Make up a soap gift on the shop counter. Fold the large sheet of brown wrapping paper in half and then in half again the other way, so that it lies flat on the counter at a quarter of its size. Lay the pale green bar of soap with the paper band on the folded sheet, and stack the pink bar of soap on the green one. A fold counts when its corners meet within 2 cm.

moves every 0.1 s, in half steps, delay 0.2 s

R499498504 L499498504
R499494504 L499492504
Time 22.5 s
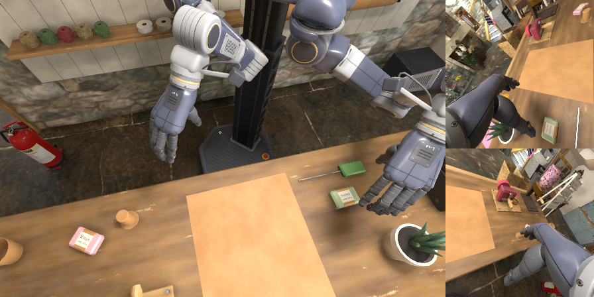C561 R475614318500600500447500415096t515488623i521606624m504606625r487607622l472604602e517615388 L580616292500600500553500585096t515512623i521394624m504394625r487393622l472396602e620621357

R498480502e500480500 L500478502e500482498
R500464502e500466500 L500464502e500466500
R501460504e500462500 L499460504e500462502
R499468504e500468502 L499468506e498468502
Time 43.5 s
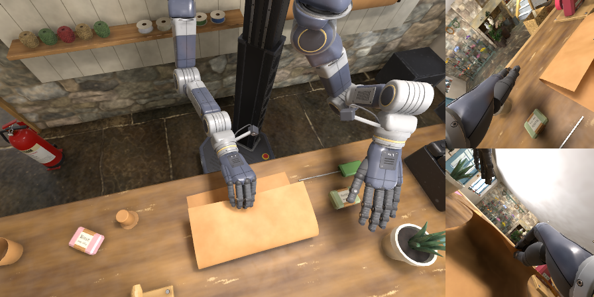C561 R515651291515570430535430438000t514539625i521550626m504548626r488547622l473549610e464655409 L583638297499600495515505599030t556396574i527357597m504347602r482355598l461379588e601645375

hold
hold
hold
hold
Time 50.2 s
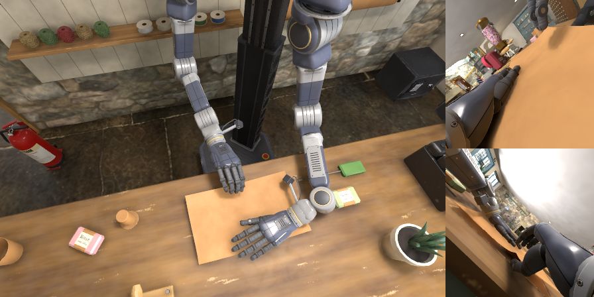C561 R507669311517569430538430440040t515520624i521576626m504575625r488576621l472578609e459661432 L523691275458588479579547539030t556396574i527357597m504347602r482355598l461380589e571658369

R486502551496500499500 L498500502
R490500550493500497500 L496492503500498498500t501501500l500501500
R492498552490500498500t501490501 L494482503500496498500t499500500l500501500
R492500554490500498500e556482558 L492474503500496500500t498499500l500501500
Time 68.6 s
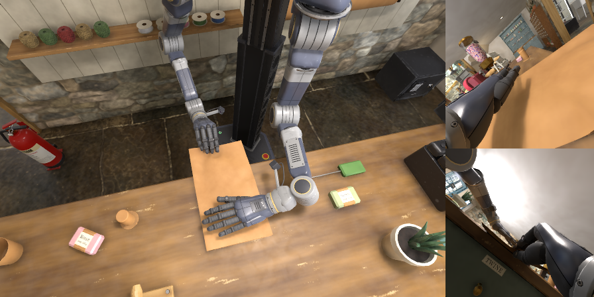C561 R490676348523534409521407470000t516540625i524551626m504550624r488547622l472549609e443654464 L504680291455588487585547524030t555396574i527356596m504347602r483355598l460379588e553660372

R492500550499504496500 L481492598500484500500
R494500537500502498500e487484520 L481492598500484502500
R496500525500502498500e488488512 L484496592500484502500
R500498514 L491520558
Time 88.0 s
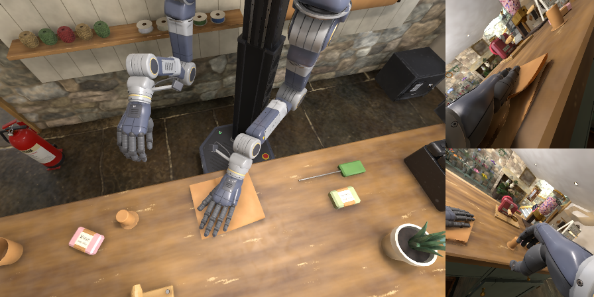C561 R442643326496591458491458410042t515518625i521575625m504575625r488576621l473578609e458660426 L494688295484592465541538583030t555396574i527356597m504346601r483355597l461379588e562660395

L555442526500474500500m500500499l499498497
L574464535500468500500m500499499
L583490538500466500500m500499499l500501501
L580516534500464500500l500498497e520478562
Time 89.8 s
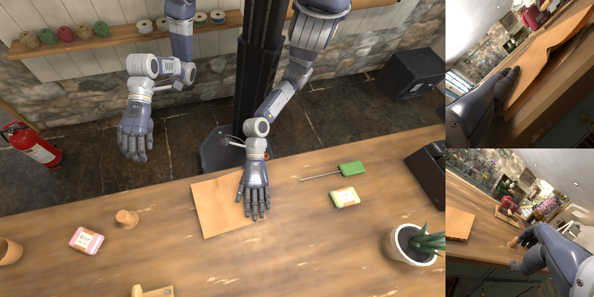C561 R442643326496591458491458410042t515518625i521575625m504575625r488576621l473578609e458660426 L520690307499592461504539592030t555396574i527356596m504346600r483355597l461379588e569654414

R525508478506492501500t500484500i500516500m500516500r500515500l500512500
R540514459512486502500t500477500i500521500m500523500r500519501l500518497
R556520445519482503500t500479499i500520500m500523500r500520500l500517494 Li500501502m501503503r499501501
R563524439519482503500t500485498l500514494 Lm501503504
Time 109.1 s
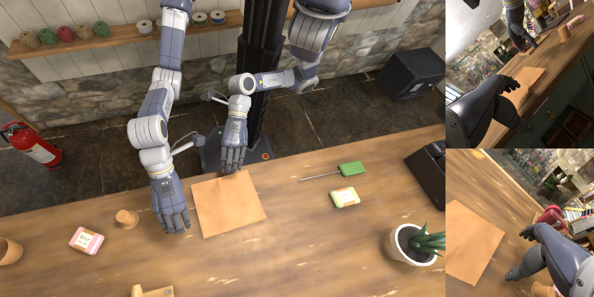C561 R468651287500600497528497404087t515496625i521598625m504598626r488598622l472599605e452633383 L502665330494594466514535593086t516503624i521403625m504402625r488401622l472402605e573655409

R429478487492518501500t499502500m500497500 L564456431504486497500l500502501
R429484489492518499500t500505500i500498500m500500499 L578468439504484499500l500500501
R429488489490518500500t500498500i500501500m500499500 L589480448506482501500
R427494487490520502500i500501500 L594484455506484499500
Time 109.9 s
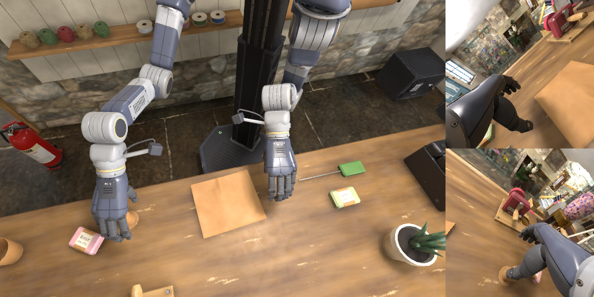C561 R435645279497599484498484401080t515500625i521595625m504595626r488595622l473592608e443630384 L536650302502597474491526596080t515501624i521406625m504405625r488405622l472406608e557661392

R429506487492520499500 L601496474506482499500
R427508487492520501500 L603500484512488500500
R429512489490520502500 L606506494517494503500
R431520488490518502500 L604514506519498503500
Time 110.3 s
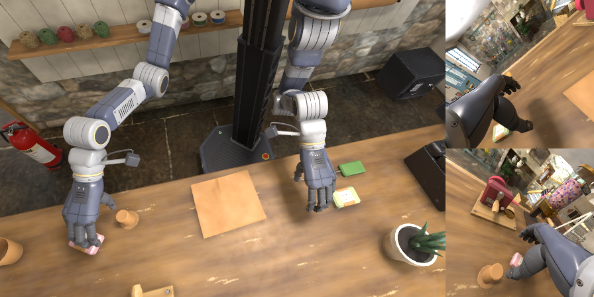C561 R421646276495598479485478404080t515499625i521595625m504594626r488595622l473592608e441629383 L556650296504598479480522596080t515501624i521406625m504405625r488405622l473406608e556662385

R438526489492516501500 L600522517517498503500
R448526492494514501500 L582522522514498502500
R461524494494512501500 L562518523512500502500
R473518498496508501500 L545512517508500501500
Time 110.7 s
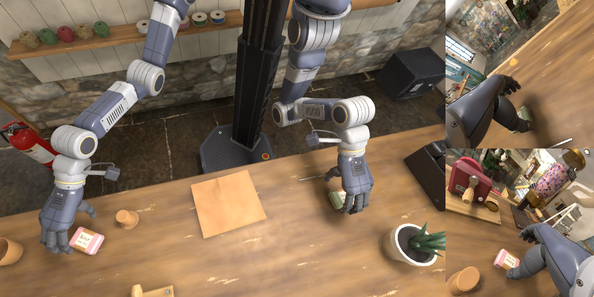C561 R404652272491596473471472409080t515499625i521595625m504594626r488595622l473592608e438625383 L582654298501600494477507597080t515501624i521406625m504405625r488405622l473406608e557661374

R482514501496506501500 L532508513504498499500
R490506502 L516504510
R496502503 L503500506502500500500
hold
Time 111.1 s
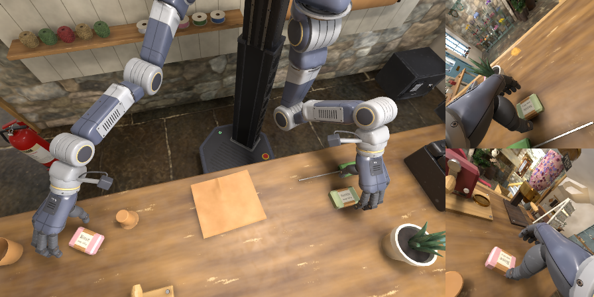C561 R399655270489595471466469411080t515499625i521595625m504594626r488595622l473592608e437624382 L590656301500600499477501597080t515501624i521406625m504405625r488405622l473406608e558661372

hold
R503512504 L500514500
R503528504 L500530498
R503542504 L500542498
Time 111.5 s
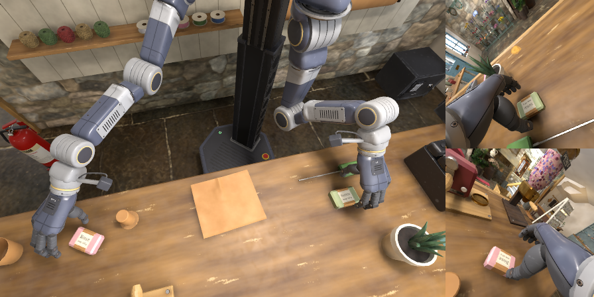C561 R398656270489595471466469411080t515499625i521595625m504594626r488595622l473592608e437624382 L591657301500600500477500597080t515501624i521406625m504405625r488405622l473406608e559660372

R504546501500498498500 L500548498
R504542501 L500544498
R502530502 L500534500
R502522502 L500524500
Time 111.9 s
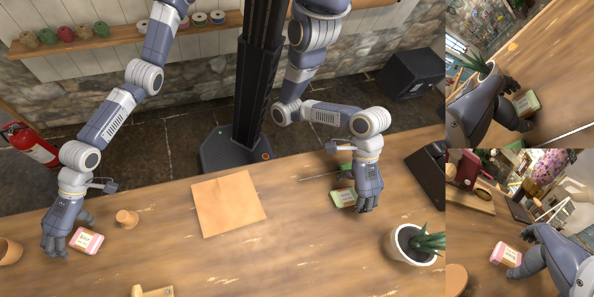C561 R399666270490595471466469411080t515499625i521595625m504594626r488595622l473592608e438625382 L591667300500600500477500597080t515501624i521406625m504405625r488405622l473406608e556661380

R503516504 L500516500
L500508502
R501508504
R501508504
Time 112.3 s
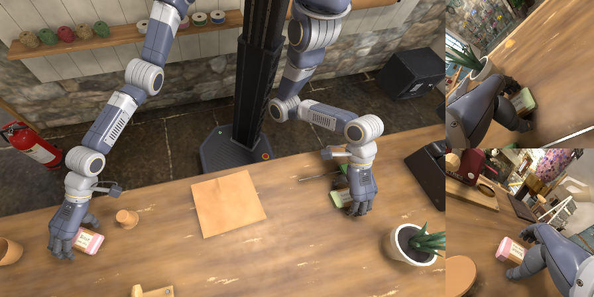C561 R399669270490595471466469411080t515499625i521595625m504594626r488595622l473592608e438625382 L591672300500600500477500597080t515501624i521406625m504405625r488405622l473406608e555661382

hold
hold
Rt501503500i500496500m500496500r500496500l499495501 Lt500495500i500505500m500504500r500504500l500505502
Rt500504500i500495500m500495500l499494501 Lt500494500i500506500m500505500r500505500
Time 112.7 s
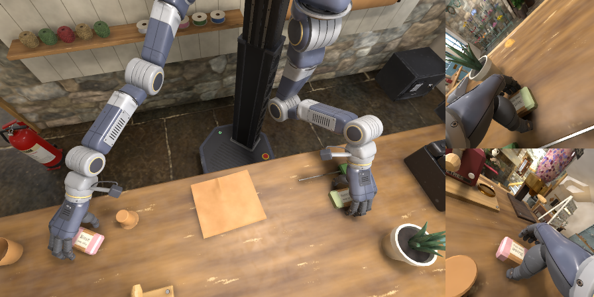C561 R399670270490595471466469411080t515500625i521595625m504594626r488595622l473592608e438624382 L591672300500600500477500597080t515501624i521406625m504405625r488405622l473406608e555661382

Ri500495500m500495500r500495500l499496500 Lt500494500i500506500m500505500r500505500l500505501
Rt500505500i500495500m500495500r500495500l499500499 Lt500494500i500506500m500505500r500505500l500504500
Ri500495500m500495500r500495500l499502498 Lt500494500i500506500m500505500r500505500l500503500
Rt501505500i500495500m500495500r500495500 Lt500495500i500506500m500505500r500505500l500504500
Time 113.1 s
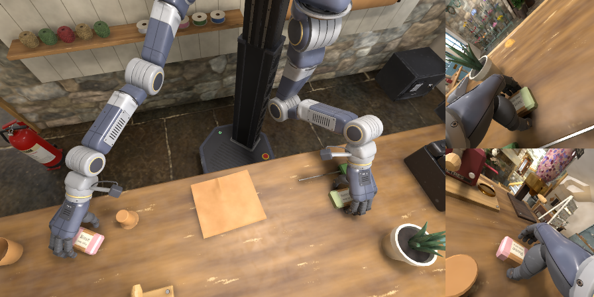C561 R399670270490595471466470411073t514501624i521589625m504589626r488590622l473583611e438624382 L591672300500600500477500597068t515495624i521412625m504411625r488411622l473413610e555661382

Rt501505500i500495500m500495500r500495500 Lt500495500i500505500m500505500r500505500l500504500
Rt500506500i500495500m500495500r500495500l500497499 Lt500495500i500505500m500505500r500505500l500504500
Rt500506500i500495500m500495500r500495500l500494500 Lt500496500i500505500m500505500r500505500l500504500
Rt500506500i500495500m500495500r500495500l500494500 Lt500501500i501500500m500505500r500505500l500504500
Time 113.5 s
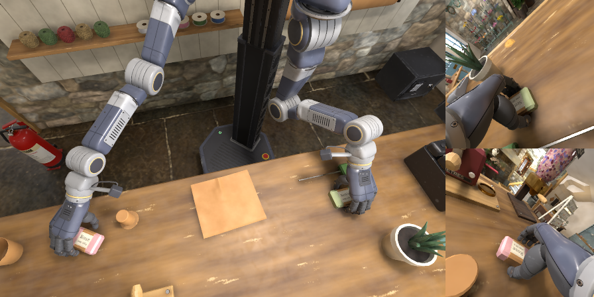C561 R399670270490595471466470411063t515505624i521583625m504583626r488583622l472585609e438624382 L591672300500600500477500597055t515488624i521419625m504417625r488417622l473418609e555662382

Rt500506500i500495500m500494500r500495500l500494500 Li500499500m500505500r500505500l500504500
Rt500501500i500499500m500499500r500495500l500494500 Lt500499500i500501500m499500500r500505500
Rt501511500i500496500m500498499r500496500l500498500 Lt501487500i500506500m500501500
Rt501521498i500491499m500496499r500498500 Lt501478497i500511499m500504499
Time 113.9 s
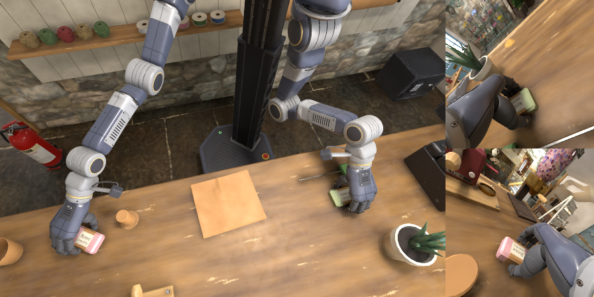C561 R399670270490595471466469411054t515509624i521578626m504578626r488577622l472577609e438625382 L591672300500600500477500597053t515489624i521420625m504422625r488423622l472423609e555662382

Rt502529496i500487498m500493498r500497499 Lt502472495i500513498m500506498r500504499
Rr500496499 Lt501474495m500507498r500505499l500501500
Rt501528495i500484497m500490498l500498500 Lt500473494i499516497m500508498
hold
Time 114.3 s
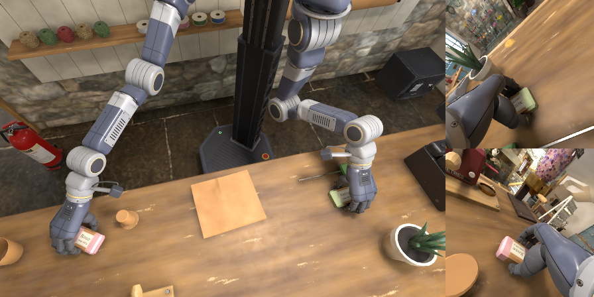C561 R399670270490595471466469411051t515512624i521578626m504578625r488577622l472575609e438625382 L591672300500600500477500597049t516486624i521422625m504422625r488423622l472423609e555661382

hold
Rm500491498 L492474501
L482448503
R501502504500500500500 L462432502
L442428503500502502500
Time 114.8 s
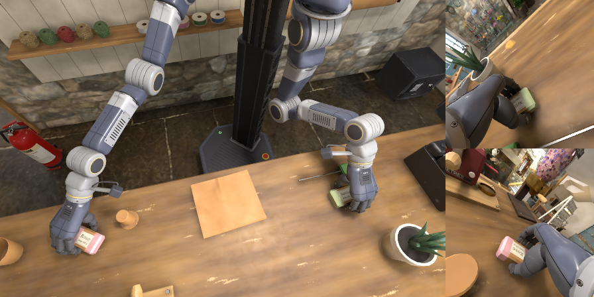C561 R399670270490595471466469411051t515512624i521577626m504578625r488577622l472574609e438625382 L590668300500600500477500597048t516486624i520422625m503422625r487423622l472424609e555661381

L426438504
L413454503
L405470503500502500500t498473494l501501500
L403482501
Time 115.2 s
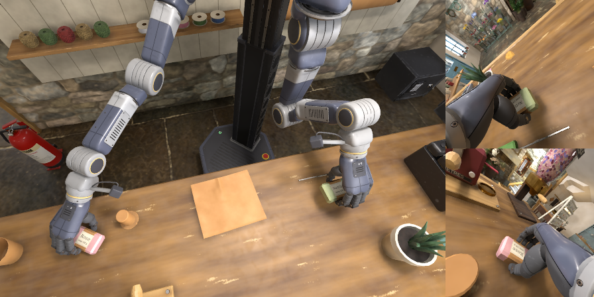C561 R399670270489595471466469411051t515512624i521577626m504578625r488577622l472574609e438625382 L576655300500600500478500597048t516486624i520422625m503422625r487423622l472424609e557661374

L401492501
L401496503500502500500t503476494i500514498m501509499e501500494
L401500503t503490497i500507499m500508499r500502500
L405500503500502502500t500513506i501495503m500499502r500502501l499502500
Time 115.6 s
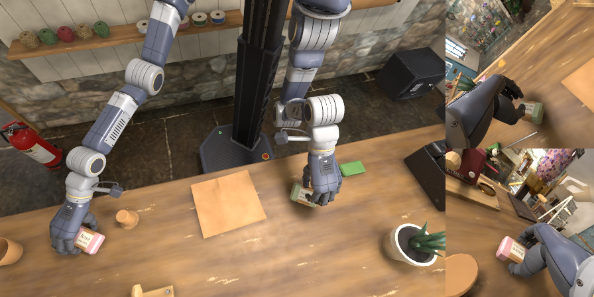C561 R399670270490595471466469411051t515512624i521577626m504578625r488577622l472574609e438625382 L554651300500600500478500598013t514461619i520437623m504430623r488428621l473424609e555661373

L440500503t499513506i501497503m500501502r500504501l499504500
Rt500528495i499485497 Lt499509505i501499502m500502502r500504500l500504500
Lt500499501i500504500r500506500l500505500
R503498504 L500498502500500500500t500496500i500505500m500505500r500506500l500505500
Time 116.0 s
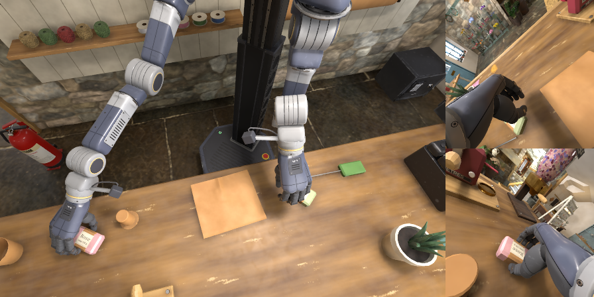C561 R399670270490595471466469411051t515512624i521577626m504578625r488576622l472574609e438625382 L538652300500600500480500598019t515468624i521436625m504433625r488431622l472427609e555660370

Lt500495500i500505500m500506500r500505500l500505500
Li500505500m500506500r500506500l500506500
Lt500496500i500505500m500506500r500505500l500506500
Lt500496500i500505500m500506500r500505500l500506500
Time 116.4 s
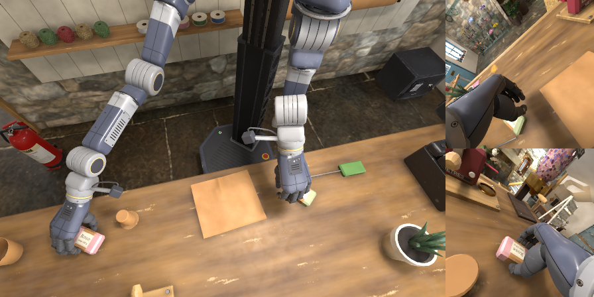C561 R399670270490595471466469411051t515512624i520577625m504578625r487576622l472574609e438625382 L538651300500600500480500598009t515464624i521442625m504440626r488438622l472433609e555660370

Lt499500500i500502500m500501500r500501500l500502500
L505502503500504500500t500512500i500486500m500489499r500492500l501492500
L511504504500512500500t500521500i500481501m500483500r500483500l500484500
L515504506498520500500t500526500i500479500m500475500r500480500l501481501
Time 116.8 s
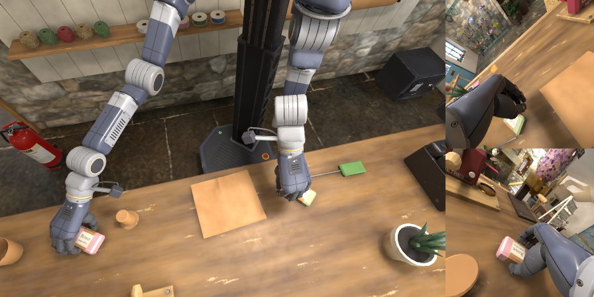C561 R399670270490595471466469411051t515512624i520577625m504578625r487576622l472574609e438625382 L538651300500600500480500598002t515462624i521446626m504444626r488442622l472439609e555660370

L519504507498524500500t500526500i500477500m500474500r500477500l500476498
Rt499528495m501491498 L522506509500526500500i500480499
L521508507500526500500r500488499
L521508507500526500500m500497500l500497499
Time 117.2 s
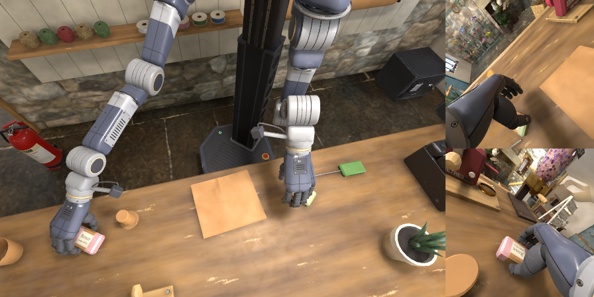C561 R399670270490595471466469411051t515512624i520577625m504578625r487576622l472574609e438625382 L542653301500600500496500600062t515492625i521417626m504414626r488416622l472412609e556661374

L521506507500526500500
L522506509500526500500m500499500r500499500
L522508509500526500500
L521508507500526500500
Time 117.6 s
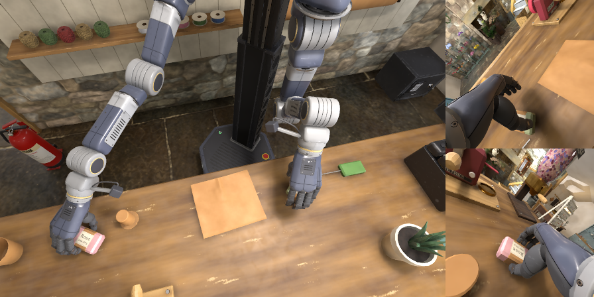C561 R399670270490595471466469411051t514512624i520577625m504578625r487577622l472574609e438625382 L546655302500600500516500599074t515498625i521409625m504409625r488408621l472406608e556661377

L521508507500526500500
L521506507500526500500
L519506507500526500500
L520508509500526500500
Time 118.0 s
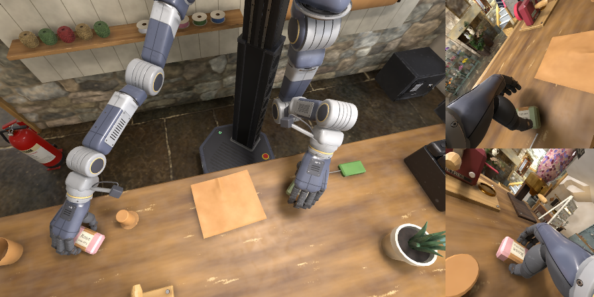C561 R399670270490595471466469411051t514512624i521577625m504578625r487577622l472574609e438625382 L551657303500600500536500593075t515498625i521408625m504408625r488408621l472406608e556661378

L522508509500526500500
L519506507500522500500
L515504506500518500500
L511502504500514500500
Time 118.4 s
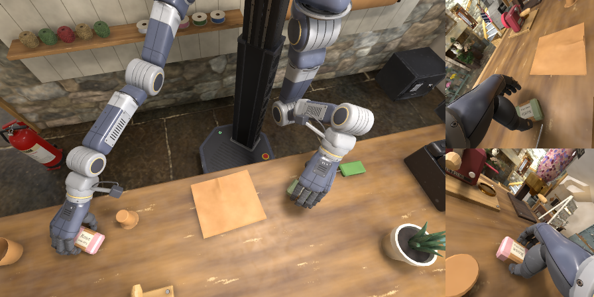C561 R399670270490595471466469411051t514512624i521577625m504578625r487577622l472574609e438625382 L556659305500600500554500584075t515498625i521408625m504408625r488408621l472406608e557661377

L507502503500510500500
L505502503
hold
L501498504
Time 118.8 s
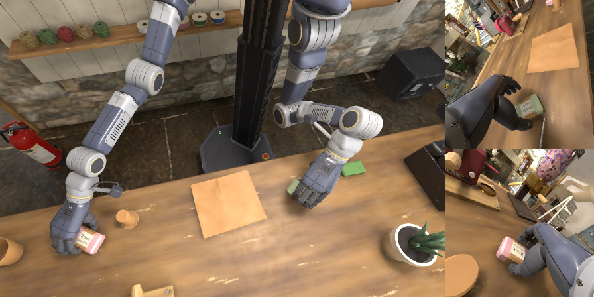C561 R399670270490595471466469411051t514512624i521577625m504578625r487577622l472574609e438625382 L558660305500600500562500579075t515498625i521408625m504408625r488408621l472406608e558661375

hold
hold
L498508502500502500500
L498520502
L500530502500502498500
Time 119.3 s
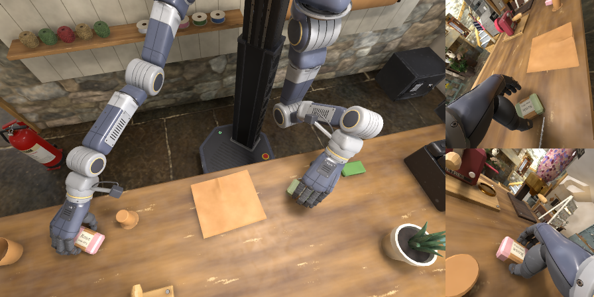C561 R399670270490595471466469411051t514512624i521577625m504578625r487577622l472574609e438625382 L558660305500600500562500579075t515498625i521408625m504408625r488408621l472406608e558661375

L500538502
L499540504500502500500
L501532504498502500500
L501522504498502500500
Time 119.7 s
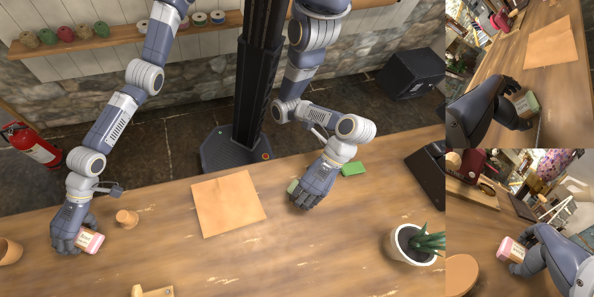C561 R399670270490595471466469411051t514512624i521577625m504578625r487577622l472574609e438625382 L558667305500600500563500578075t515498625i521408625m504408625r488408621l472406608e556661379

L501516504
Rt501528494 L500508502
hold
hold
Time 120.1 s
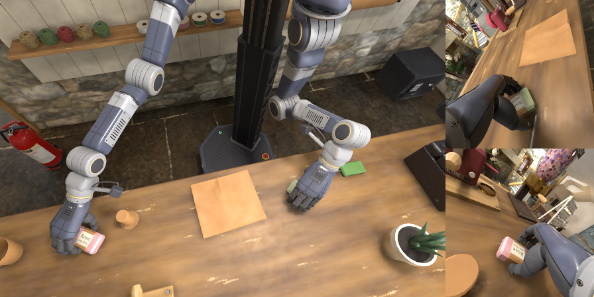C561 R399670270490595471466469411051t514512624i521577625m504578625r487577622l472574609e438625382 L558672305500600500564500577075t515498625i521408625m504408625r488408621l472406608e555661384

Li500502500m500502500r500502500l500501501
Lt500496500i500505500m500505500r500505500l500504501
Li500505500m500505500r500505500l500505501
Lt500496500i500505500m500505500r500505500l500505501
Lt500496500i500505500m500505500r500505500l500501500
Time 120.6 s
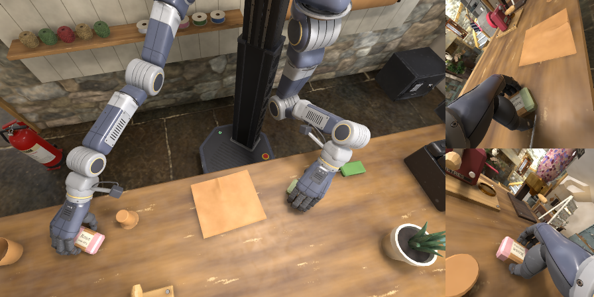C561 R399670270490595471466469411051t514512624i521577625m504578625r487577622l472574609e438625382 L558672305500600500564500577070t515496625i521412625m504411625r488411621l473411609e555661384

Li500505500m500505500r500505500l499499499
Lt500496500i500505500m500505500r500505500l499497498
Lt500496500i500505500m500505500r500505500l499497498
Lt500496500i500505500m500505500r500505500l499497498
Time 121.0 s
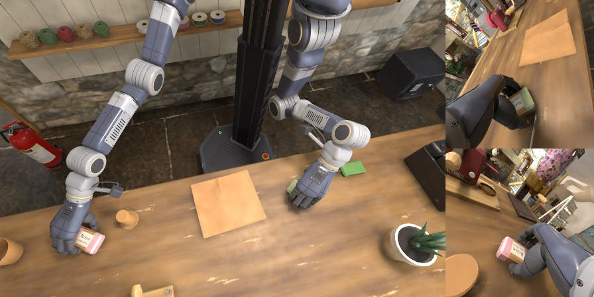C561 R399670270490595471466469411051t514512624i521577625m504578625r487577622l472574609e438625382 L558672305500600500564500577060t515492625i521417625m504417625r488416621l474417611e555661384

Lt500496500i500505500m500505500r500505500l499492498
Lt500501500i500501500m500505500r500505500
Lt500495500i500502500m500501500r500505500
Lt500484498i500506499m500502499r500501500
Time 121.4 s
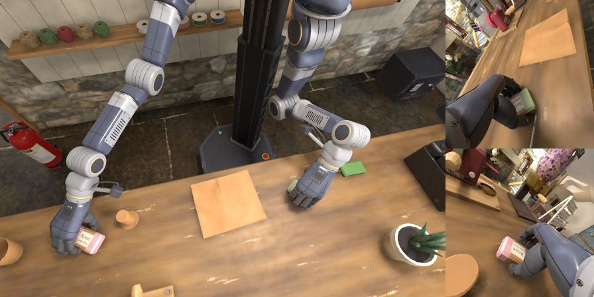C561 R399670270490595471466469411051t514512624i521577625m504578625r487577622l472574609e438625382 L558672305500600500564500577052t515489625i521422625m504422625r488422621l473416611e555661384

Lt501475496i499511498m500503498r500502500l500501500
Lt501475496m500505499l500501500
Lt500476496i500514498m500508499
Ll500502500
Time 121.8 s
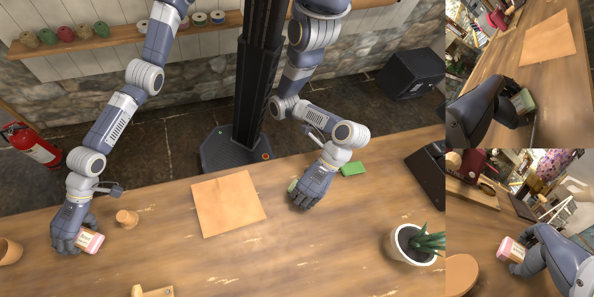C561 R399670270490595471466469411051t514512624i521577625m504578625r487577622l472574609e438625382 L558672305500600500564500577049t516487624i521423625m504423625r487423622l472410609e555661384

Lr500504499
hold
hold
L500494502l500501500
L500486502
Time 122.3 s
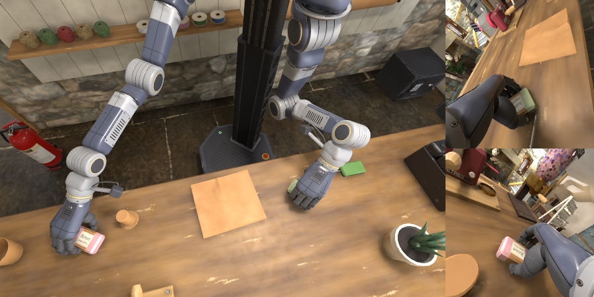C561 R399670270490595471466469411051t514512624i521577625m504578625r487577622l472574609e438625382 L558672305500600500564500577049t516487624i521424625m504424626r487424622l472413609e555661384

L494474501500498498500
L486464500500494498500l500501500
L465458499500484500500
L445456498500474500500
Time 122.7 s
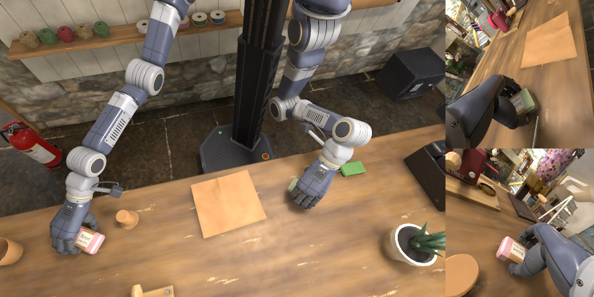C561 R399670270490595471466469411051t514512624i521577625m504578625r487577622l472574609e438625382 L557667305501600500562500578049t516487624i521424625m504424626r487424622l472414609e556661381

L431464497500468500500
L422476496498466500500t499476496l500501500
L420486496498466500500
L420492496500466502500
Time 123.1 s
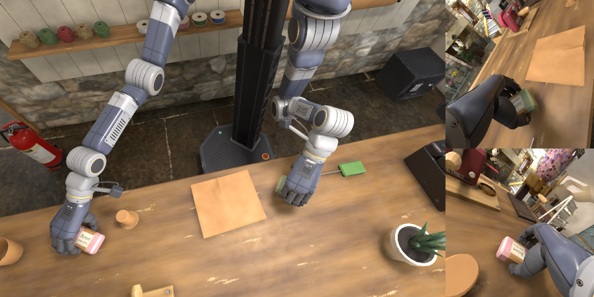C561 R399670270490595471466469411051t514512624i521577625m504578625r487577622l472574609e438625382 L542660304501600500543500590049t516487624i521424625m504424626r487424622l472415609e556661382

L422496496500466502500
L424498496498466500500
L424498496498466500500
L424498496500466502500
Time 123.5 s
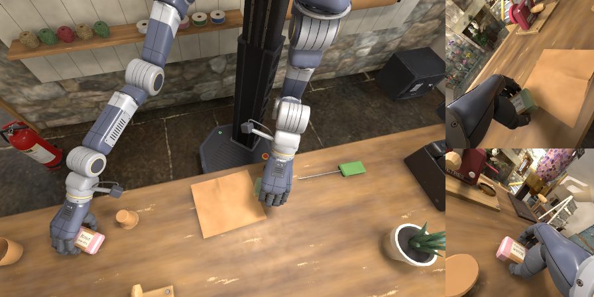C561 R399670270490595471466469411051t514512624i521577625m504578625r487577622l472574609e438625382 L527659302501600500521500598049t515487624i521424625m504423626r487424622l472416609e556661380

L424500496500464502500
L424504496500464500500
L435508496500470500500
L447510496500476502500
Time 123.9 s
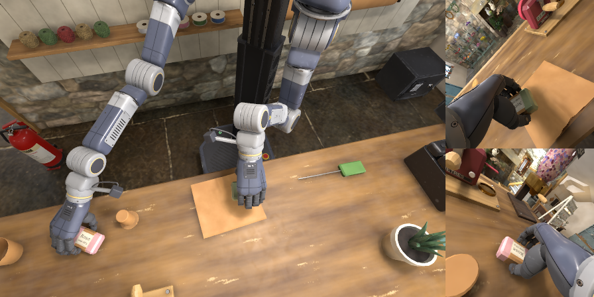C561 R399670270490595471466469411051t514512624i521577625m504578625r487577622l472574609e438625382 L510660301501600500495500600049t515487624i521424625m504423626r487424622l472416609e552660370

R501498504t502528495m500491498r501497500 L461508498500482502500
L474506500500488500500e486490476
L486504502500494500500
L496500501
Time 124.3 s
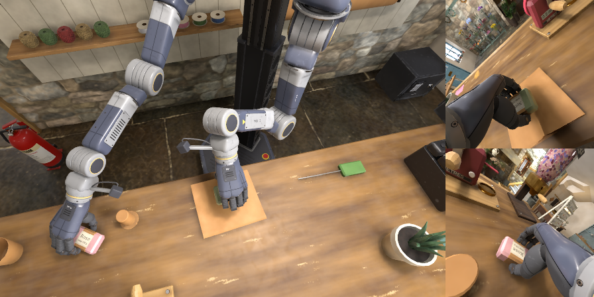C561 R399670270490595471466469411051t515512624i521577625m504578625r488577622l472574609e438625382 L498662300501600500477500597049t515487624i521424625m504423626r487424622l472416609e545657360

hold
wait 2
L500498502500498500500
L500504502
L502518502
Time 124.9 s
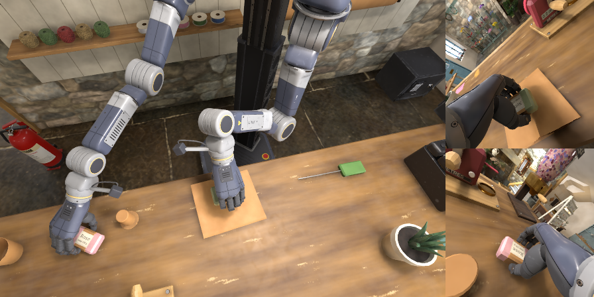C561 R399670270490595471466469411051t515512624i521577625m504578625r488577622l472574609e438625382 L497662300501600500476500597049t515487624i521424625m504423626r487424622l472416609e545657360

L502530500
L502530500
L500524500
L500516502
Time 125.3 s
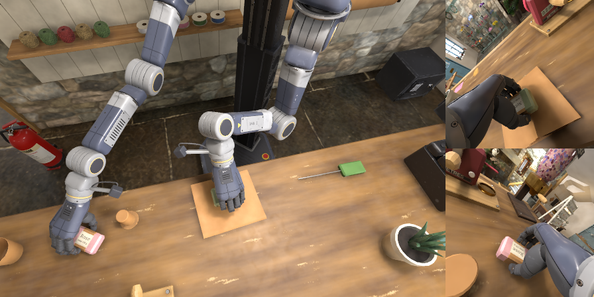C561 R399670270490595471466469411051t515512624i521577625m504578625r488577622l472574609e438625382 L498666299501600500475500597049t515487624i521424625m504423626r487424622l472416609e546657362

L500510502
L502506502
L502504502
hold
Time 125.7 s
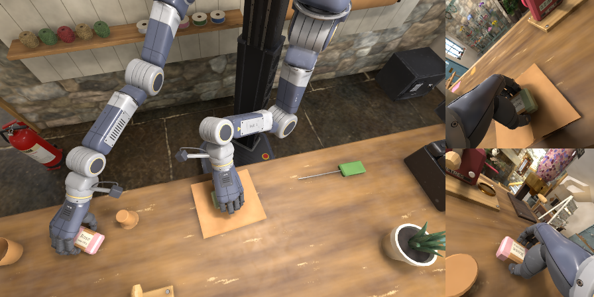C561 R399670270490595471466469411051t515512624i521577625m504578625r488577622l472574609e438625382 L498671299501600500475500597049t515487624i521424625m504423626r487424622l472416609e547658364

hold
hold
L500490502
L501482504
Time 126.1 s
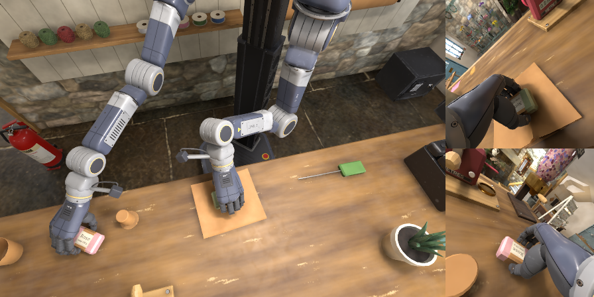C561 R399670270490595471466469411051t515512624i521577625m504578625r488577622l472574609e438625382 L498671299501600500475500597049t515487624i521424625m504423626r487424622l472416609e548658364

L505478505
L512478510
L523486517500496500500
L532496521500494500500
